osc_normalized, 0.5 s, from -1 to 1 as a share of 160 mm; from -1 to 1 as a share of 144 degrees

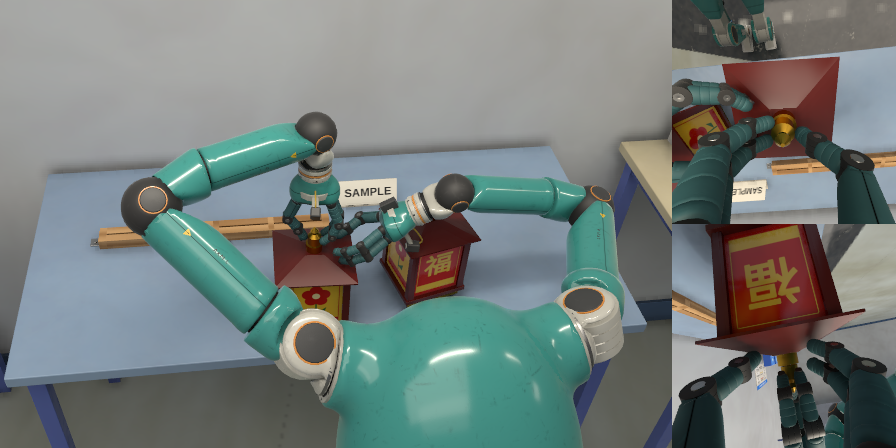R 380 131 200, 2 87 -49, -99 9 13, 50, tips 0 -34 146, 12 33 147, -12 33 147. L 383 186 230, 0 0 -100, 15 99 0, 22, tips 0 20 145, 12 -18 146, -12 -19 146. Base. Camera -668 324 1241, 72 -12 -68, -14 -99 3

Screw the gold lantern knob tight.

[0.000, 0.000, 0.000, 0.000, 0.000, 0.000, 0.16, 0.000, 0.000, 0.000, 0.000, 0.000, 0.000, 0.000, 0.000, 0.000, 0.002, -0.009, 0.002, 0.000, -0.001, -0.335, 0.73, 0.000, -0.021, -0.004, 0.000, 0.001, -0.002, 0.000, 0.021, -0.006, 0.000, 0.000, 0.000]
